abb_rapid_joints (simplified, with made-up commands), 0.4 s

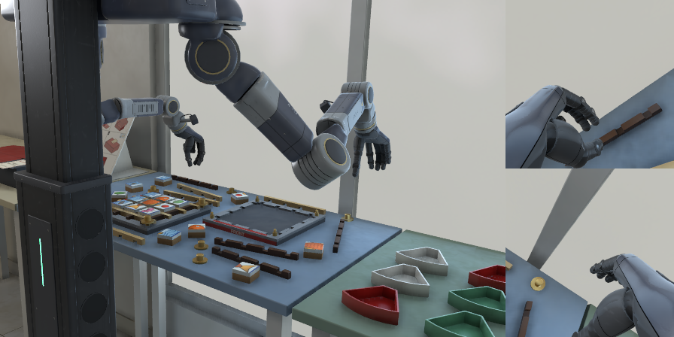R joints 48 49 -54 80 35 -73 9, 604 -311 173, 0 0 -100, 100 0 0, 96, tips 15 -12 123, 21 106 124, 4 106 125, -13 107 122, -28 104 102. L joints 49 54 -66 59 47 -52 1, 637 355 86, 0 0 -100, -100 3 0, 18, tips 15 -30 124, 24 -63 125, 6 -64 125, -10 -40 66, -21 -39 60. Torso joints 651. Base. Camera -691 -883 491, 78 58 -23, 60 -80 2
T_ROB_R: MoveAbsJ [47.9,49.5,-53.8,80.2,34.6,-72.8,9.4], v10, fine, tool0;
T_ROB_R: g_MoveTo 96.0;
T_ROB_R: Set_thumb [14.9,-12.0,123.1];
T_ROB_R: Set_index [21.1,105.7,124.2];
T_ROB_R: Set_middle [3.9,106.3,125.3];
T_ROB_R: Set_ring [-12.6,106.7,121.6];
T_ROB_R: Set_little [-28.2,104.4,102.2];
T_ROB_L: MoveAbsJ [49.0,54.0,-66.4,59.0,46.9,-51.6,1.5], v10, fine, tool0;
T_ROB_L: g_MoveTo 18.2;
T_ROB_L: Set_thumb [15.2,-30.1,124.3];
T_ROB_L: Set_index [23.8,-63.2,125.5];
T_ROB_L: Set_middle [5.8,-63.5,125.5];
T_ROB_L: Set_ring [-10.4,-39.7,66.1];
T_ROB_L: Set_little [-21.1,-38.7,59.7];
Set_torso [651.5];
Set_base [0.0,0.0,0.0];

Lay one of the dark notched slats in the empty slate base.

T_ROB_R: MoveAbsJ [48.0,49.5,-53.8,80.3,34.6,-72.9,9.4], v10, fine, tool0;
T_ROB_L: MoveAbsJ [45.6,53.6,-64.9,50.2,49.4,-45.9,-3.9], v100, fine, tool0;
T_ROB_L: g_MoveTo 18.3;
T_ROB_L: Set_thumb [15.1,-30.2,124.3];
T_ROB_L: Set_index [23.8,-63.1,125.5];
T_ROB_L: Set_ring [-10.6,-39.9,66.3];
T_ROB_L: Set_little [-20.6,-38.8,59.6];
Set_base [0.0,0.1,0.0];
